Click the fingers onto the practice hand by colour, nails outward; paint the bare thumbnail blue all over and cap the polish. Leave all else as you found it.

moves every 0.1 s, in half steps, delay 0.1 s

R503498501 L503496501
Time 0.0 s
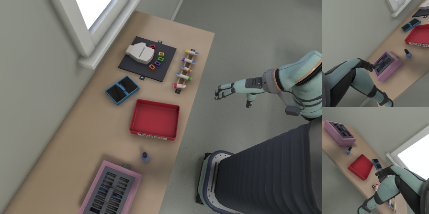C564 R562623313500600500405500530081t513490603i518589604m503590605e636630311 L510624230500600500595500470081t513510603i518411604m503410605e585623197

Re499500509
Re497500520
hold
hold
R502496499
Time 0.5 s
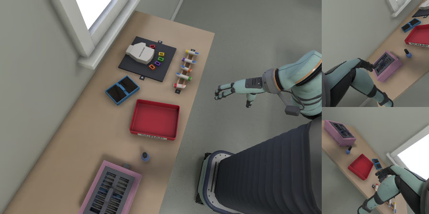C564 R562623313500600500405500530081t513490603i518589604m503590605e636630313 L510624230500600500595500470081t513510603i518411604m503410605e585623197

hold
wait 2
B504501499
B514502495
B526504490
B538506487
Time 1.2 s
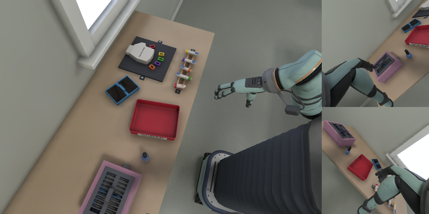C564 R560622314499600500405499531081t513490603i518589604m503590605e631630314 L507623232499600500595501469081t513510603i518411604m503410605e578623199

B548508484
B555509481
B559509479
B560509479
B558509479
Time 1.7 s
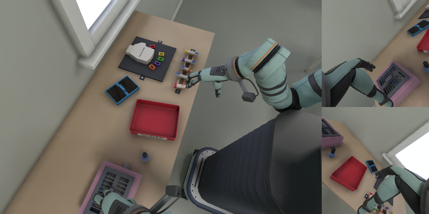C564 R533623325500600500407500537081t513490603i518589604m503590605e605630320 L475624247500600500593500462081t513510603i518411604m503410605e544623209

B555509480
B549508483
B541506486
B530505489
B517503493
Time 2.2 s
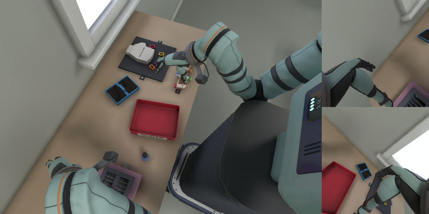C564 R511623337501600500410501543081t513490603i518589604m503590605e584630326 L447625263500600500590500456081t513510603i518411604m503410605e517623220

hold
hold
hold
hold
hold
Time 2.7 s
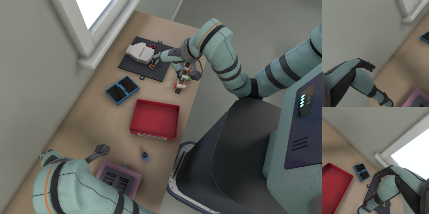C564 R511622338500600500410500544081t513490603i518589604m503590605e583630327 L447623264499600500589500455081t513510603i518411604m503410605e515623221

hold
hold
hold
L508494497
hold
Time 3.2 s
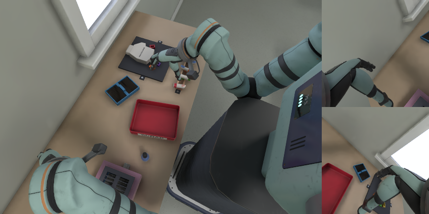C564 R509623338500600500410500544081t513490603i518589604m503590605e583630327 L445624264500600500589500455081t513510603i518411604m503410605e515623221

R503500501 L503500501
R499512503e499512532 L501510502e499512503
R500528500e499528558 L500526500e497530503
R503542501e499538564 L501542502e499546504
R503548501e500538568 L503548501e501550502
